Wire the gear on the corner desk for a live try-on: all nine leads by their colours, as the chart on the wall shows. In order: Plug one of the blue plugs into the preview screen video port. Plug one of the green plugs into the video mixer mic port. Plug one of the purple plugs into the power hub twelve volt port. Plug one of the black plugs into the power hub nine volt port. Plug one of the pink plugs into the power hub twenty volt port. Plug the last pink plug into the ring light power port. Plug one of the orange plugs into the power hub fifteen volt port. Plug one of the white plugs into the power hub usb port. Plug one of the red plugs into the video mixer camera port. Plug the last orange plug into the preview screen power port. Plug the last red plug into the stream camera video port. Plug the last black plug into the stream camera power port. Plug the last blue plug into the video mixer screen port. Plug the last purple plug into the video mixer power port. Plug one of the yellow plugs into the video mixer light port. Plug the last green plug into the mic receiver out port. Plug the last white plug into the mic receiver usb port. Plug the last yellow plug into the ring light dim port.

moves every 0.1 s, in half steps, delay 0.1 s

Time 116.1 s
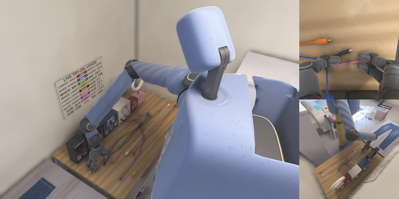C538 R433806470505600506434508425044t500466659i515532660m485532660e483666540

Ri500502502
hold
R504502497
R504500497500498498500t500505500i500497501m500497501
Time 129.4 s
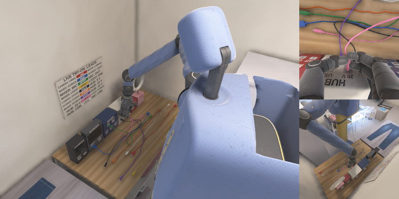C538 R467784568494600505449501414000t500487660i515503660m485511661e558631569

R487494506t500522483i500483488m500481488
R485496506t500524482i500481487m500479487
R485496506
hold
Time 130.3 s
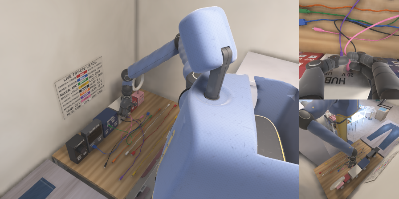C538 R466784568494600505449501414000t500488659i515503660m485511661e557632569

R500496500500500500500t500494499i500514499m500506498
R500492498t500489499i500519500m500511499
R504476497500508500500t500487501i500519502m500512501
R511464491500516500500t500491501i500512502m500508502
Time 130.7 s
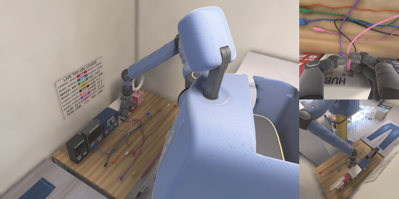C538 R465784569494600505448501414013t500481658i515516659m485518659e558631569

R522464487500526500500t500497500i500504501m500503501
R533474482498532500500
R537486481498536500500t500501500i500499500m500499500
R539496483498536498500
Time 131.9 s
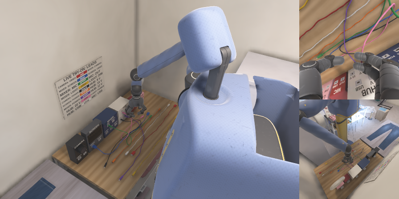C538 R486780564499600505405501469023t500476659i515522660m485522660e574630568

R527512528498536500500
R524512529498536500500e498496502
R520512531500536500500e496500499
R516510532500536500500e494502501
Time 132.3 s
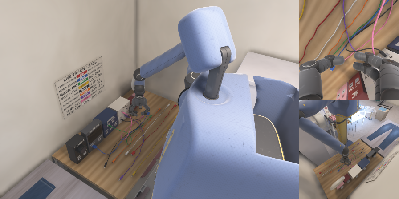C538 R492784571501600504400501499023t500476659i515522660m485522660e577629567

R518514531498536500500
R512512534500536500500
R506514533500536500500
R496516530500536502500
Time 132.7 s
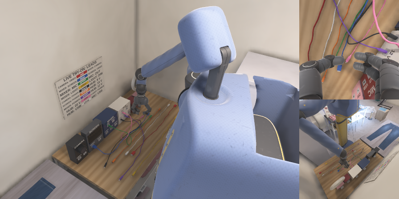C538 R495787577502600503403501523023t500476659i515522660m485522660e576630567

R493524521500536502500
R494532513500534500500
R497532506500526500500
R500528500500518502500
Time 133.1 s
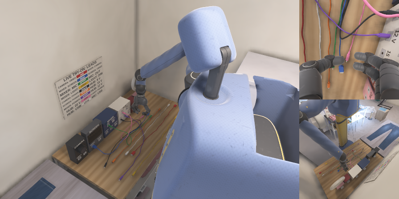C538 R494793583502600502412501548023t500476659i515522660m485522660e571632568

R504520499500512502500
R502512496
R501502496502502500500
hold
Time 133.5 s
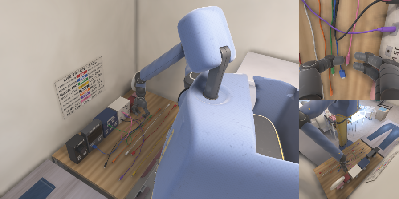C538 R494799583502600501417501556023t500476659i515522660m485522660e568634568

R500496498500500500500
hold
hold
hold
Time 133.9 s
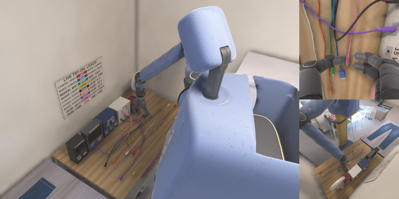C538 R494799583502600501417501556023t500476659i515522660m485522660e568634568

R502518496500504500500t500501500i500499500
R505538495500506500500
R502538496
R502520498
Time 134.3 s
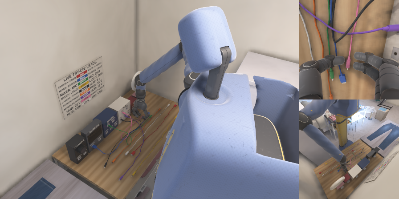C538 R494805583502600501419501559022t500477659i515521660m485522660e565637568

R500510498
R500506498
R502506496
hold
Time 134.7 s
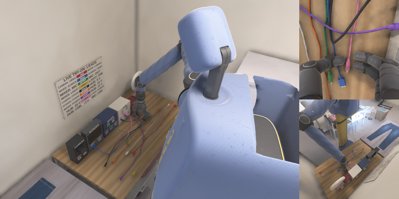C538 R494806583502600501419501559022t500477658i515521659m485521660e564637568

hold
R502502496t500504500i500496501m500495500
R502500496
Ri500496501
Rt500503501i500496501m500496501
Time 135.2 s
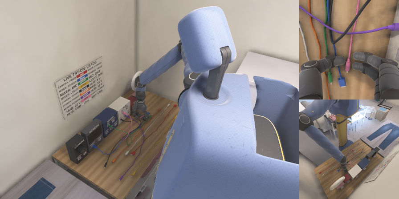C538 R494806583502600501419501559017t500479658i515519659m485518660e564638568

Rt500503501i500496501m500496501
Rt500503500i500496500m500495500
R502500498t500504500i500495500m500495500
Rt500504500i500495500m500495500
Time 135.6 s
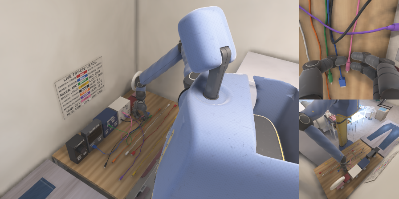C538 R494806583502600501419501559009t500482659i515514660m485514660e564637568

Rt500504500m500495500
Rt500498500i500496501m500501500
Rt500498500i500495500
Ri500495500
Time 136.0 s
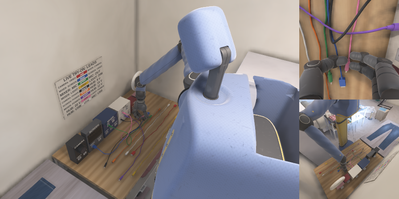C538 R494806583502600501419501559004t500484659i515510660m485511660e564637568

Ri500495500
Ri500496500
Rt500502500i500501500m500499500
Rt500504499i500499499m500497499
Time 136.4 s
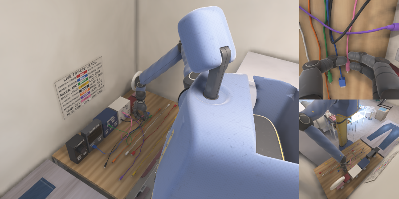C538 R494806583502600501419501559003t500483658i515505660m485512660e564637568

Rt500505498
hold
R502494496m500497499
R502486496
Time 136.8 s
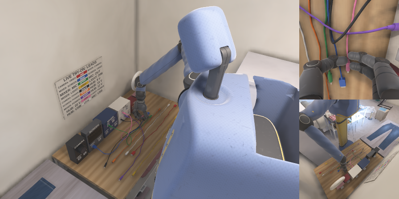C538 R494807583502600501419501559001t500485658i515506659m485512660e564638568

R502480498t500503499e496490501
R502476498t500502500i500499500m500498499e502490500
R500472498
R502476496
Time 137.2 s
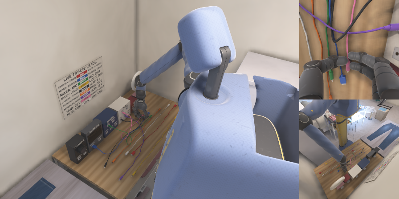C538 R494803583501600501419501558002t500485658i515506660m485512660e565635568

R500484498
hold
R500496498
hold
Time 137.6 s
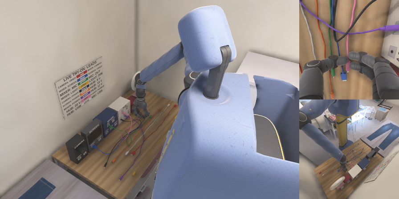C538 R494801583502600501419501559002t500485659i515506660m485512660e567635568

hold
hold
R504482502500494500500t500505497i500496498m500495498
R507470509502486500500t500508495i500493496m500493496
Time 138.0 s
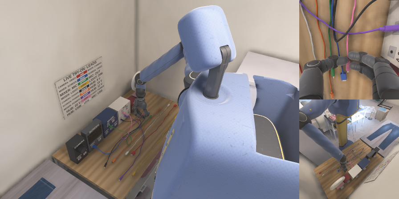C538 R494800583502600501419501558002t500485659i515506660m485512660e567635568

R512476518502476500500t500511493i500491495m500490495
R517490524500466498500
R520496531500464498500t500511494i500492495m500489495
R520496535502464500500t500514492i500490494m500488494
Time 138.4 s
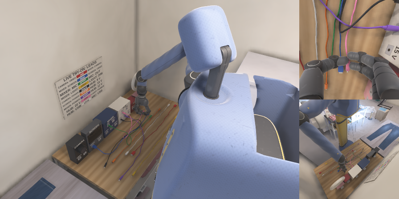C538 R497797588502600502407501538000t500486658i515504659m485511659e571633568

R520496531502464500500t500516490i500488493m500486493
R520496531502464500500t500518488i500486491m500484491
R518496531502464500500t500520486i500484490m500482490
R518496531504462501500t500522484i500483488m500480488
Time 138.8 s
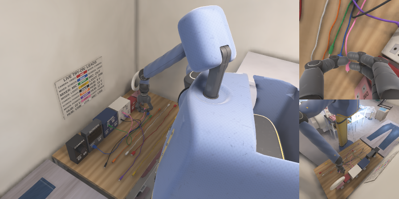C538 R501797595501600503401501515000t500487658i515503659m485510659e573632567

R518496531504464501500m500480489
R522496533502464500500t500522484i500483488
R520496533502464500500
R518496531502464500500t500521486i500485490m500482490
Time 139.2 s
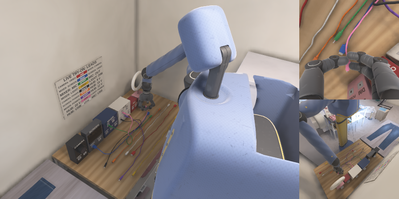C538 R505797603500600505401500484000t500487658i515503659m485510660e576632567

R518496531502464500500t500523483i500483488m500480488
R518496531502464500500t500522485i500484489m500481489
R520496531502464500500t500522484
R520496531504464501500t500523483i500483488m500480488
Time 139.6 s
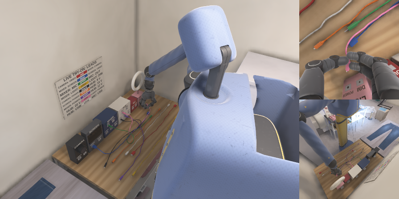C538 R508797609498600505408501461000t500488659i515503659m485510660e577632567

R520496533504464501500t500520486i500485490m500482490
R520496533502464502500t500519487i500486491m500483491
R518496531502464502500t500517489i500488492m500485492
R518496533502464500500t500519487i500486491m500483491
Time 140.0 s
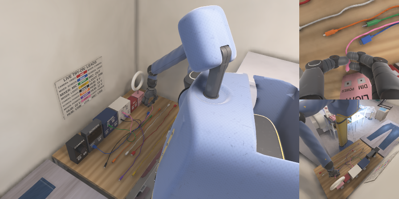C538 R512797617496600506422500438000t500488659i515503659m485510660e579631567

R512498532502464500500t500516489i500488492m500485492
R502500531502466502500t500514491i500490494m500487494
R489502525502472502500t500512493i500492495m500489495
R482502516502480500500t500510494i500493496m500491496
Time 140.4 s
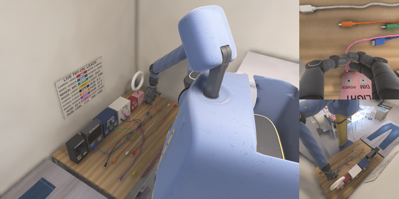C538 R514798624493600505440500420000t500487659i515503660m485510660e578632567

R483500510502488500500t500508495i500495497m500492497
R489498505500494500500t500506497i500497498m500494498
Rt500505497i500497498m500495498
R500496498
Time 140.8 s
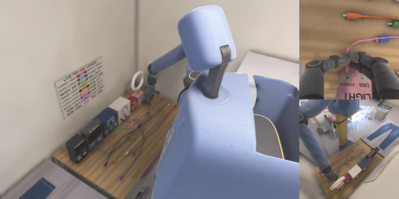C538 R510798626493600505447500415000t500487660i515504661m485510661e574634567

hold
Rt500507496i500495497m500493497
hold
hold
R490490503500496500500t500508495i500494496m500493496
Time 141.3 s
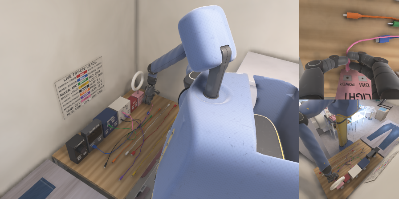C538 R510798626493600505447500415000t500486660i515504661m485510661e574634567

R481486508500494498500
R479490509t500509494i500493496m500492496
R483494508
R491496505
